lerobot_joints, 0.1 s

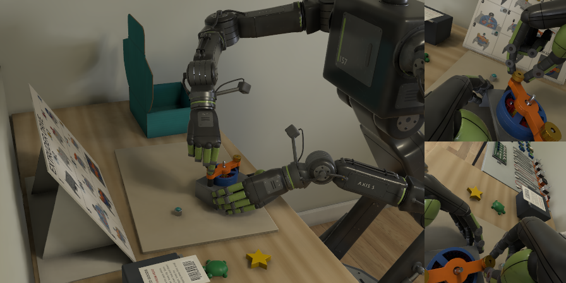R joints 78 22 -90 87 89 -49 -16, 482 39 911, -1 -1 -100, 22 98 -1, 4, tips 14 33 124, 16 61 126, 6 44 67, -9 40 58, -21 40 53. L joints -13 12 -23 120 -4 -39 79, 423 48 848, 40 -74 -54, -88 -48 0, 96, tips 16 16 121, 22 -111 121, 6 -111 124, -11 -103 123, -28 -104 103. Torso joints 444. Base. Camera 826 994 1529, -30 -83 -48, -95 32 5
{"right_j1.pos": 77.7, "right_j2.pos": 22.1, "right_j3.pos": -90.0, "right_j4.pos": 86.9, "right_j5.pos": 88.6, "right_j6.pos": -49.4, "right_j7.pos": -15.9, "right_grip.pos": 4, "right_thumb_x.pos": 13.7, "right_thumb_y.pos": 33.2, "right_thumb_z.pos": 124.3, "right_index_x.pos": 15.6, "right_index_y.pos": 60.6, "right_index_z.pos": 125.6, "right_middle_x.pos": 6.1, "right_middle_y.pos": 43.8, "right_middle_z.pos": 66.7, "right_ring_x.pos": -9.4, "right_ring_y.pos": 39.7, "right_ring_z.pos": 58.4, "right_little_x.pos": -21.2, "right_little_y.pos": 39.9, "right_little_z.pos": 53.0, "left_j1.pos": -13.3, "left_j2.pos": 11.7, "left_j3.pos": -22.7, "left_j4.pos": 119.9, "left_j5.pos": -3.9, "left_j6.pos": -38.7, "left_j7.pos": 79.0, "left_grip.pos": 100, "left_thumb_x.pos": 16.1, "left_thumb_y.pos": 15.6, "left_thumb_z.pos": 120.6, "left_index_x.pos": 22.3, "left_index_y.pos": -111.1, "left_index_z.pos": 120.5, "left_middle_x.pos": 5.6, "left_middle_y.pos": -110.6, "left_middle_z.pos": 124.3, "left_ring_x.pos": -11.2, "left_ring_y.pos": -103.0, "left_ring_z.pos": 122.8, "left_little_x.pos": -28.1, "left_little_y.pos": -103.5, "left_little_z.pos": 102.7, "t1.pos": 444.0, "forward.pos": 0.0, "left.pos": 0.0, "turn_left.pos": 0.0}

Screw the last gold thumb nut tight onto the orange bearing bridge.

{"right_j1.pos": 78.1, "right_j2.pos": 23.4, "right_j3.pos": -92.2, "right_j4.pos": 94.5, "right_j5.pos": 68.5, "right_j6.pos": -48.5, "right_j7.pos": 17.4, "right_grip.pos": 0, "right_thumb_x.pos": 16.2, "right_thumb_y.pos": 45.5, "right_thumb_z.pos": 120.9, "right_index_x.pos": 17.4, "right_index_y.pos": 48.5, "right_index_z.pos": 121.8, "right_middle_x.pos": 6.1, "right_middle_y.pos": 43.8, "right_middle_z.pos": 64.5, "right_ring_x.pos": -10.4, "right_ring_y.pos": 40.7, "right_ring_z.pos": 57.2, "right_little_x.pos": -21.1, "right_little_y.pos": 40.4, "right_little_z.pos": 51.7, "left_j1.pos": -13.4, "left_j2.pos": 11.6, "left_j3.pos": -22.5, "left_j4.pos": 119.5, "left_j5.pos": -3.8, "left_j6.pos": -38.4, "left_j7.pos": 79.1, "left_grip.pos": 100, "left_thumb_x.pos": 15.1, "left_thumb_y.pos": 4.4, "left_thumb_z.pos": 123.6, "left_index_x.pos": 19.4, "left_index_y.pos": -96.9, "left_index_z.pos": 124.9, "left_middle_x.pos": 5.2, "left_middle_y.pos": -99.3, "left_middle_z.pos": 125.8, "left_ring_x.pos": -10.4, "left_ring_y.pos": -102.6, "left_ring_z.pos": 122.9, "left_little_x.pos": -28.1, "left_little_y.pos": -103.5, "left_little_z.pos": 102.7, "t1.pos": 445.6, "forward.pos": 0.0, "left.pos": 0.0, "turn_left.pos": 0.0}
